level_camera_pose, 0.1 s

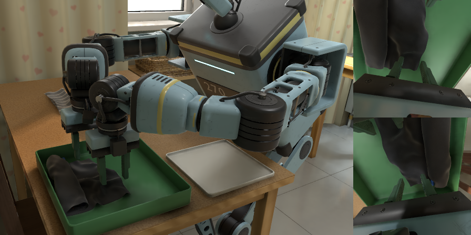R -207 454 798, 0 100 -1, -86 -1 -51, 44. L -125 464 707, 1 100 0, 87 -1 50, 44. Base. Camera 506, 2 40 92, 100 -5 0
R448614450500600499414499449044 L469616427501600500587499550044 B500500500

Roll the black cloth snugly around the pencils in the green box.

R448616449501600499414500448044 L469617427501600500586499552044
